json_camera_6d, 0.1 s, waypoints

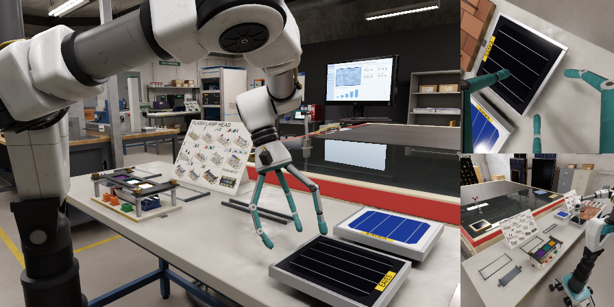R 143 171 679, 30 95 -11, -66 29 70, 115, tips 0 -64 199, 55 32 199, -56 32 200. Base. Camera 374, -2 -98 -18
{"arm": {"position": [0.143, 0.171, 0.679], "rotation": [-0.691, 0.141, -0.709, -0.656, 0.288, 0.698], "gripper": 0.115, "thumb": [0.000, -0.064, 0.199], "index": [0.055, 0.032, 0.199], "middle": [-0.056, 0.032, 0.200]}, "base": [0.000, 0.000, 0.000]}

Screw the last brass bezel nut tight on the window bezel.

{"arm": {"position": [0.093, 0.065, 0.687], "rotation": [-0.692, 0.144, -0.707, -0.714, 0.004, 0.700], "gripper": 0.115, "thumb": [0.000, -0.064, 0.199], "index": [0.055, 0.033, 0.199], "middle": [-0.056, 0.033, 0.200]}, "base": [0.000, 0.000, 0.000]}
